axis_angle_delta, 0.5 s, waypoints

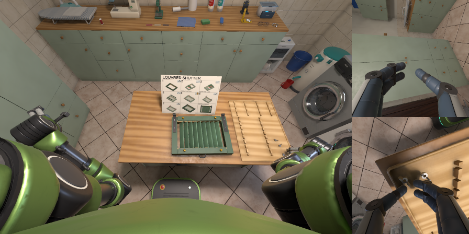R 346 -763 32, 18 12 -98, 21 96 16, 12, tips 0 -15 145, 12 14 146, -12 14 146. L 390 588 423, 64 72 -26, -20 -16 -97, 20, tips 0 19 146, 12 -18 147, -12 -18 147. Base. Camera 98 -1 931, 49 1 -87, 2 -100 0

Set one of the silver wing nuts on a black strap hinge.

right position: 0.0 0.0 -0.7; rotation: 0.15 -0.99 0.00 0.4; gripper: 0.4; thumb: 0.0 0.5 0.0; index: 0.0 -0.4 0.0; middle: 0.0 -0.4 0.0
left position: 0.1 0.0 0.0; gripper: 2.0; thumb: 0.0 0.0 0.0; index: 0.0 0.0 0.0; middle: 0.0 0.0 0.0
base: 0.0 0.0 0.0
